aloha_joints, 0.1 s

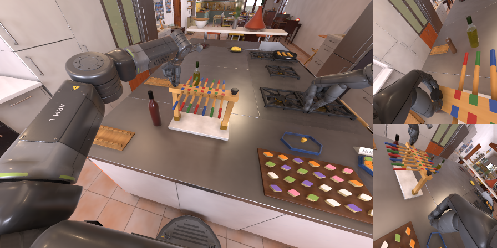R joints 83 65 -52 97 90 -85 1, 479 -332 347, 0 0 -100, 87 50 0, 0, tips 14 41 124, 24 48 125, 6 51 125, -10 40 63, -21 40 57. L joints 104 14 -101 49 70 -83 75, 679 188 290, 0 0 -100, -77 -64 0, 26, tips 17 -27 124, 23 -68 125, 6 -68 124, -10 -41 58, -22 -40 52. Torso joints 389. Base. Head 11 45. Camera 73 12 603, 69 13 -71, 18 -98 0
[1.814, 0.252, -1.763, 0.851, 1.214, -1.443, 1.307, 0.27, 0.017, -0.027, 0.124, 0.023, -0.068, 0.125, 0.006, -0.068, 0.124, -0.010, -0.041, 0.058, -0.022, -0.040, 0.052, 1.449, 1.132, -0.904, 1.700, 1.567, -1.479, 0.023, 0.00, 0.014, 0.041, 0.124, 0.024, 0.048, 0.125, 0.006, 0.051, 0.125, -0.010, 0.040, 0.063, -0.021, 0.040, 0.057, 0.389, 0.000, 0.000, 0.000, 0.185, 0.786]

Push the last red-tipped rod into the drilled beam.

[1.813, 0.298, -1.748, 0.907, 1.215, -1.394, 1.229, 0.10, 0.018, -0.057, 0.113, 0.021, -0.054, 0.120, 0.006, -0.055, 0.120, -0.010, -0.042, 0.056, -0.022, -0.041, 0.051, 1.449, 1.132, -0.905, 1.699, 1.566, -1.479, 0.023, 0.00, 0.015, 0.045, 0.123, 0.024, 0.050, 0.125, 0.006, 0.050, 0.124, -0.010, 0.040, 0.063, -0.021, 0.040, 0.057, 0.389, 0.000, 0.000, 0.000, 0.185, 0.786]
